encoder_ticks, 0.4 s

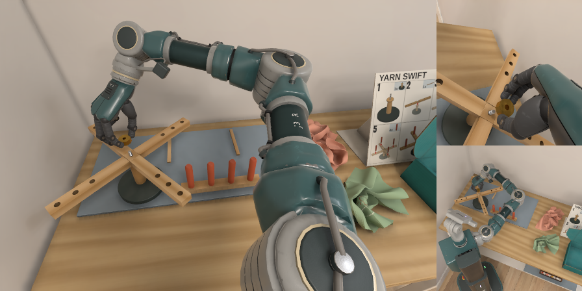R joints 102 68 -95 86 128 -81 -66, 509 -293 201, 1 0 -100, 11 99 1, 22, tips 15 28 124, 24 64 125, 6 65 125, -10 43 55, -22 41 51. Torso joints 608. Base. Head -58 43. Camera 97 -75 554, 38 -62 -69, -85 -53 0
3212,2827,971,3032,3501,1126,1295,22,15,28,124,24,64,125,6,65,125,-10,43,55,-22,41,51,608,0,0,2048,1388,2538

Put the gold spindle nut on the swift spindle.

3194,2832,970,3038,3496,1143,1284,7,15,44,119,23,56,123,6,57,122,-11,43,55,-21,41,50,608,0,0,2048,1388,2538
